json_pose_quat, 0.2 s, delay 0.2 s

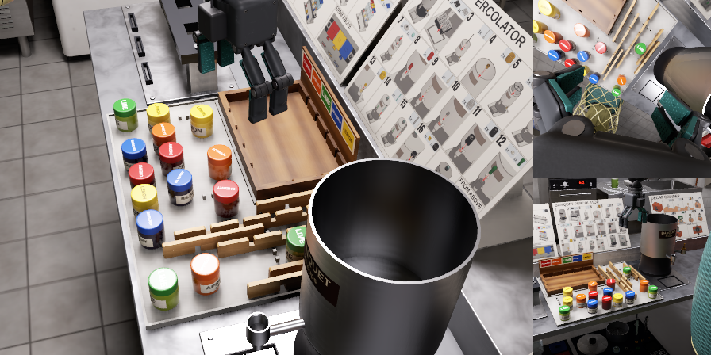R 632 -71 340, 0 0 -100, 0 -100 0, 112. Camera 271 -651 842, 41 59 -69, 83 -55 2
{"arm": {"position": [0.632, -0.071, 0.340], "rotation": [0.000, 1.000, 0.000, -0.001], "gripper": 0.112}}

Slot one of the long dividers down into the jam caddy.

{"arm": {"position": [0.634, -0.036, 0.341], "rotation": [0.000, 1.000, 0.030, 0.000]}}
